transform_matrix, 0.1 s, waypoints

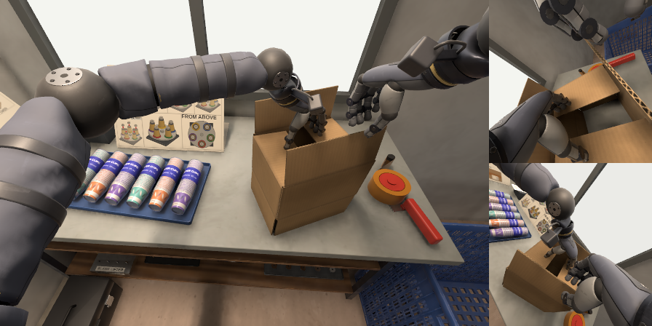R 485 -190 1137, 4 0 -100, 91 42 3, 20, tips 15 29 124, 21 64 126, 4 65 125, -13 64 122, -28 67 109. L 596 -119 1012, 0 -2 -100, -56 83 -1, 90, tips 16 6 124, 21 -100 125, 4 -99 126, -13 -100 122, -27 -98 106. Base. Head 4 46. Camera 130 5 1389, 70 4 -72, 6 -100 0
right matrix: -0.419 0.907 0.035 0.485 0.908 0.419 0.003 -0.190 -0.012 0.033 -0.999 1.137; gripper: 0.020; thumb: 0.015 0.029 0.124; index: 0.021 0.064 0.126; middle: 0.004 0.065 0.125; ring: -0.013 0.064 0.122; little: -0.028 0.067 0.109
left matrix: -0.828 -0.561 0.002 0.596 -0.561 0.828 -0.016 -0.119 0.007 -0.014 -1.000 1.012; gripper: 0.090; thumb: 0.016 0.006 0.124; index: 0.021 -0.100 0.125; middle: 0.004 -0.099 0.126; ring: -0.013 -0.100 0.122; little: -0.027 -0.098 0.106
base: 0.000 0.000 0.000
head: 0.062 0.800

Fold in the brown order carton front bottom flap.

right matrix: -0.419 0.907 0.032 0.486 0.908 0.419 0.001 -0.190 -0.013 0.030 -0.999 1.137; gripper: 0.021; thumb: 0.015 0.028 0.124
left matrix: -0.827 -0.562 -0.003 0.597 -0.562 0.827 -0.014 -0.118 0.010 -0.010 -1.000 1.009; gripper: 0.089; thumb: 0.016 0.004 0.124; middle: 0.004 -0.099 0.125; ring: -0.013 -0.099 0.122; little: -0.028 -0.100 0.105
base: 0.000 0.000 -0.001
head: 0.054 0.797
